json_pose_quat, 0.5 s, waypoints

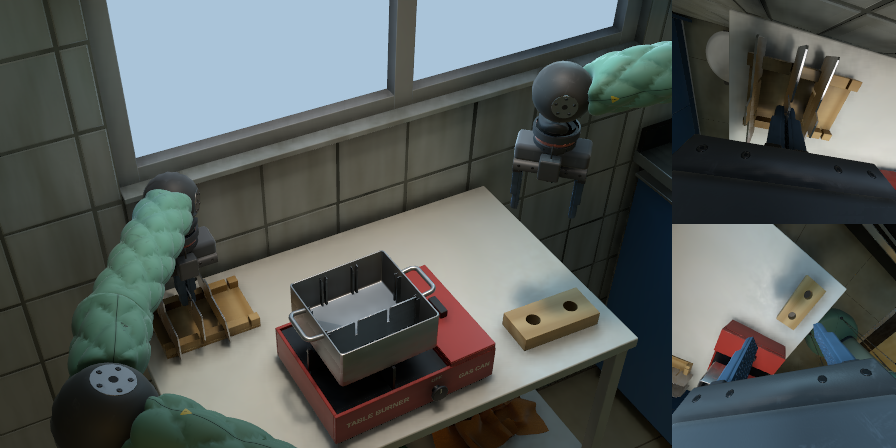R 705 -69 1062, 0 0 -100, -61 -79 0, 80. L 888 489 888, 0 0 -100, 11 -99 0, 2. Camera -254 630 1985, 72 -26 -64, -35 -94 -1
{"right": {"position": [0.705, -0.069, 1.062], "rotation": [0.000, 0.947, -0.320, -0.001], "gripper": 0.080}, "left": {"position": [0.888, 0.489, 0.888], "rotation": [0.002, -0.999, -0.053, 0.002], "gripper": 0.002}}

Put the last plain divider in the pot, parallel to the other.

{"right": {"position": [0.705, -0.069, 1.063]}, "left": {"position": [0.875, 0.472, 1.037], "rotation": [0.001, -0.994, -0.110, 0.002], "gripper": 0.000}}
